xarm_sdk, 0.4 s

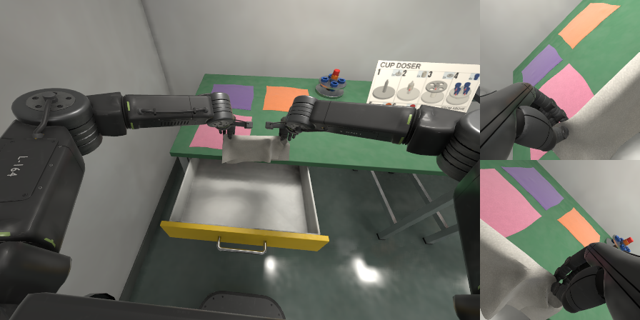R 609 -98 993, 0 0 -100, 100 1 0, 0, tips 15 42 100, 19 52 106, 3 48 104, -11 43 102, -23 45 92. L 609 84 990, -1 0 -100, -100 0 1, 0, tips 11 -40 102, 19 -49 106, 3 -55 104, -11 -48 103, -23 -50 92. Base. Head 5 50. Camera 129 9 1442, 64 6 -77, 9 -100 0
right.set_servo_cartesian([609.1, -98.2, 992.7, -179.9, 0.1, 90.3])
right.set_gripper_position(0)
right.move_thumb(14.9, 42.3, 99.7)
right.move_index(18.5, 52.4, 106.0)
right.move_middle(2.9, 48.1, 104.3)
right.move_ring(-10.6, 43.4, 102.1)
right.move_little(-22.9, 45.0, 92.1)
left.set_servo_cartesian([608.6, 83.7, 989.5, 179.6, 0.0, -90.1])
left.set_gripper_position(0)
left.move_thumb(11.5, -39.8, 102.1)
left.move_index(18.6, -48.5, 105.9)
left.move_middle(3.1, -55.4, 103.5)
left.move_ring(-10.6, -47.5, 102.6)
left.move_little(-23.4, -49.8, 91.8)
base.move(0.0, 0.0, 0.0)
head.move(5.0, 50.0)

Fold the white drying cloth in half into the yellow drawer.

right.set_servo_cartesian([610.2, -98.3, 991.9, -179.8, -0.1, 90.4])
right.move_thumb(18.1, 67.8, 81.6)
right.move_index(16.3, 26.1, 93.6)
right.move_middle(4.4, 38.7, 99.5)
right.move_ring(-10.6, 43.5, 102.2)
right.move_little(-22.8, 45.0, 92.1)
left.set_servo_cartesian([609.7, 83.6, 988.8, 179.5, 0.1, -90.1])
left.move_thumb(15.2, -54.5, 94.9)
left.move_index(16.5, -34.6, 100.6)
left.move_middle(3.1, -55.4, 103.4)
left.move_ring(-10.6, -47.4, 102.6)
left.move_little(-23.4, -50.4, 91.8)
base.move(-37.2, 35.3, 0.1)
